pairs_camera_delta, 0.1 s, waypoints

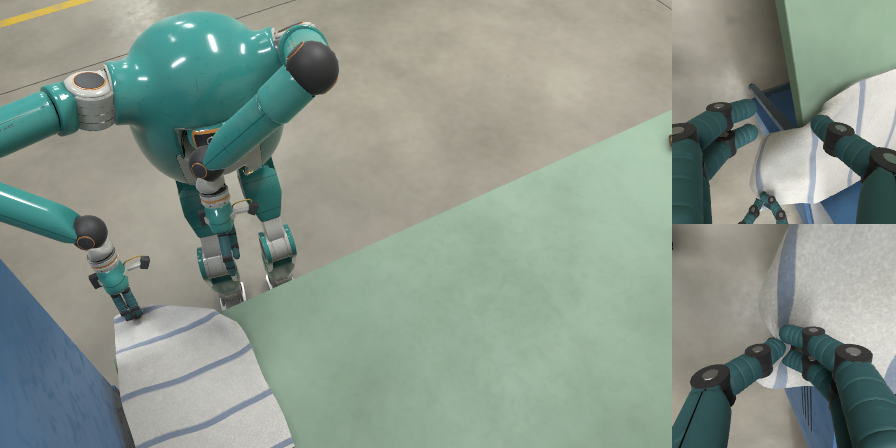R -460 197 1362, 18 76 62, 40 52 -76, 0, tips 0 -7 146, 12 4 146, -12 5 147. L -229 81 1311, 12 86 49, 18 47 -87, 44, tips 0 31 145, 12 -30 147, -12 -29 146. Base. Camera 1971, -4 -60 -80

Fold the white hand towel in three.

R: position x=+0 y=+0 z=-1 grip=+1 thumb thumb_x=+0 thumb_y=+30 thumb_z=-20 index index_x=+0 index_y=-22 index_z=-12 middle middle_x=+0 middle_y=-25 middle_z=-15 | L: position x=-1 y=+1 z=+1 rotation rx=-0.4 ry=+0.0 rz=+0.2 grip=+1 thumb thumb_x=+0 thumb_y=+1 thumb_z=+0 index index_x=+0 index_y=-1 index_z=+0 middle middle_x=+0 middle_y=+0 middle_z=+0
